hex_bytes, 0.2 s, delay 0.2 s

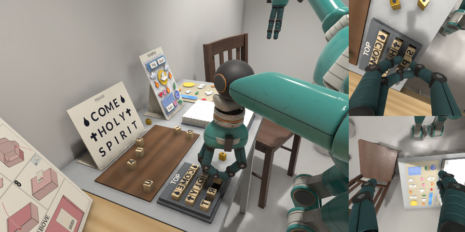R 383 180 995, 0 100 0, -47 0 -88, 126, tips 0 -75 146, 12 74 147, -12 74 147. L 87 392 437, -6 100 5, 100 6 -5, 0, tips 0 13 145, 12 -17 147, -12 9 131. Base. Camera 1223, -2 47 88, 100 4 0

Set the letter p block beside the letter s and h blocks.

8008008008008008000008008008008008008008008008007F680080B800800800FFB800800800800800800800800800800800800
